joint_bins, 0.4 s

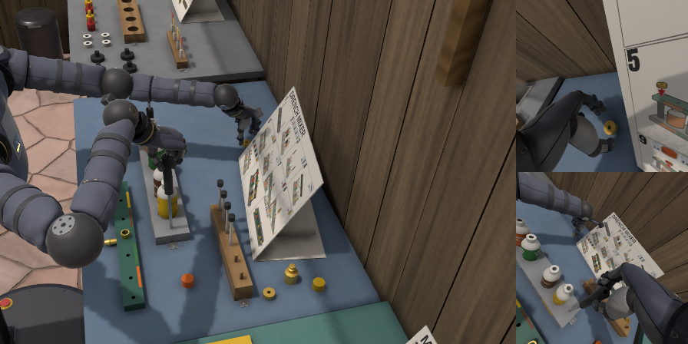R joints 104 59 -86 129 -104 72 -125, 462 -154 249, 2 4 -100, 94 35 3, 13, tips 16 32 124, 24 61 126, 7 59 125, -10 43 56, -22 42 51. L joints 71 3 -56 31 19 -73 68, 768 181 39, 0 0 -100, -76 -65 0, 53, tips 15 -13 124, 24 -80 125, 6 -81 125, -10 -40 66, -21 -39 60. Torso joints 667. Base. Camera 315 -1221 1129, 26 72 -64, 96 -29 5

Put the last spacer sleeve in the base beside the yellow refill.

100 133 115 136 90 111 138 0 128 128 128 128 128 128 128 128 128 128 128 128 128 128 128 128 128 128 128 128 128 128 140 128 128 128 128 128 128 128 128 128 128 128 128 128 128 128 128 128 128 128
